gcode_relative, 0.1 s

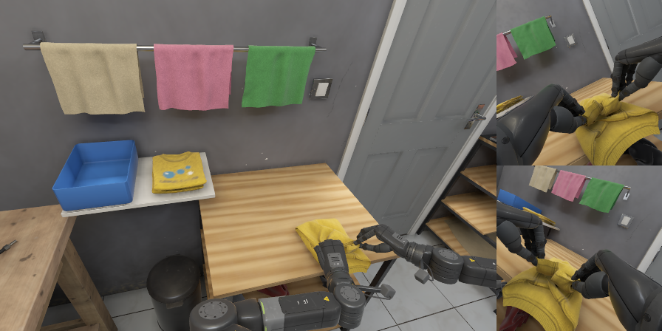R 477 -133 65, 47 45 -76, 76 24 61, 0, tips 15 41 125, 22 52 126, 4 49 124, -12 47 122, -28 49 109. L 464 -26 66, 55 -35 -76, -79 8 -61, 0, tips 14 -40 125, 22 -49 125, 3 -50 126, -13 -47 122, -28 -49 109. Base. Camera 62 390 731, 78 -24 -58, -25 -97 6

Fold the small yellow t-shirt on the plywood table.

T1 G91 G1 X-3.6 Y-0.5 Z-4.0 A0.9 B-1.4 C-0.4 S0.3
T2 G91 G1 X-3.6 Y-0.3 Z-3.7 A-0.7 B-1.8 C0.7 S0.0
